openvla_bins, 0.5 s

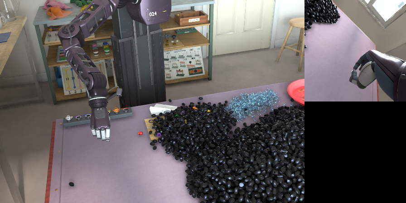R -154 131 1125, 7 87 49, 17 47 -86, 0, tips 14 30 90, 16 46 92, 5 37 60, -8 34 54, -18 33 48. Base. Camera 733, -7 -87 -49

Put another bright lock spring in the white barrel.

83 132 127 131 173 153 0 128 128 128 128 128 128 128 128 128 128 128 128 128 128 128 128 128 128
